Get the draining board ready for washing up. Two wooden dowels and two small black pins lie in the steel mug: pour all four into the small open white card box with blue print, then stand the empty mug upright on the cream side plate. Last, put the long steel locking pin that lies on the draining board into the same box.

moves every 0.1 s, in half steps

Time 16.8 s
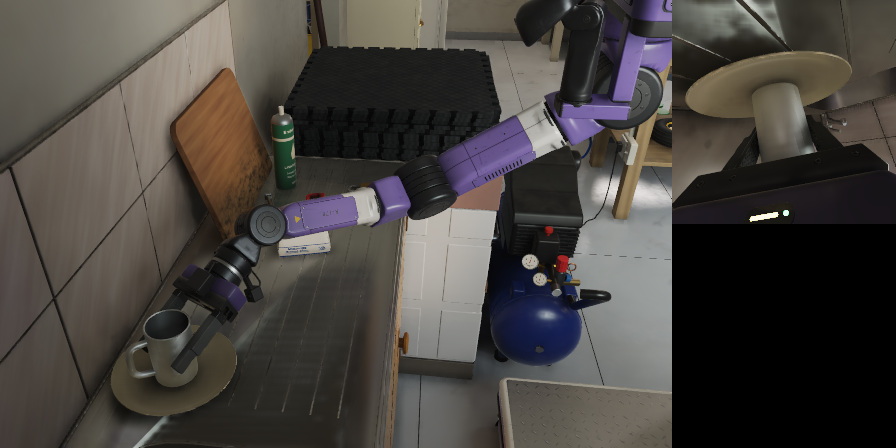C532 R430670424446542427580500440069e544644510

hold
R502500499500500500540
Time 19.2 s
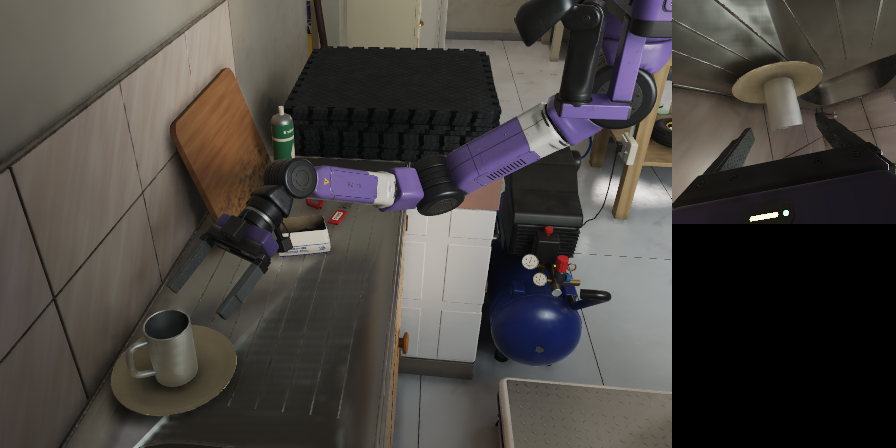C532 R443656443447543427581501441093e552653528

R524482553514494498460
R524486569526488496460
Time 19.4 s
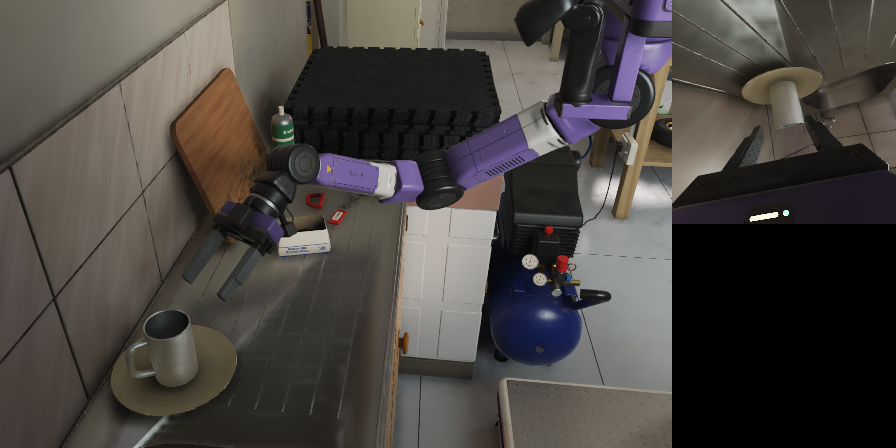C532 R446654450449548429582504443068e552652532

R526492577536482493464
R528498586543480492500
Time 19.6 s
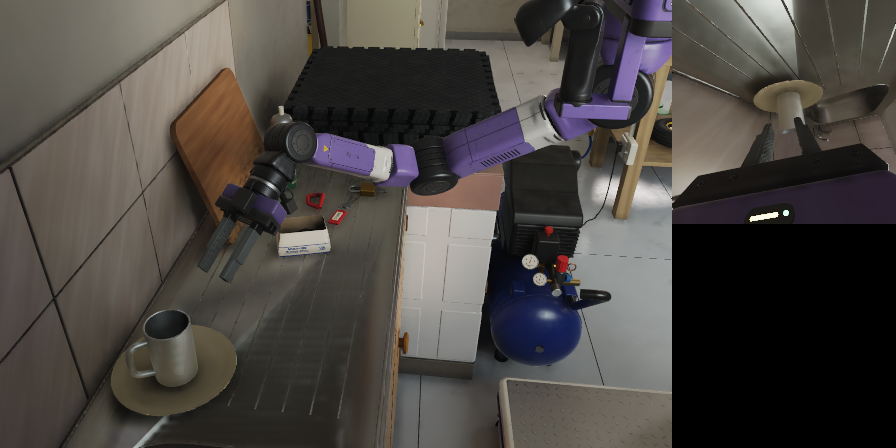C532 R448654459455559433586510450033e550647538

R526500593548478491500
R524504597549476490500e476430536
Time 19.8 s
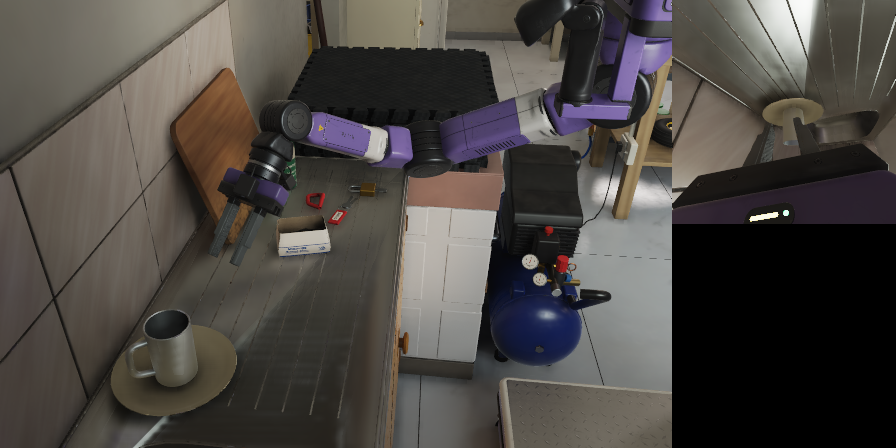C532 R451654470462572442590515460033e548639543

R526506601549476490500
R525508607549478490500
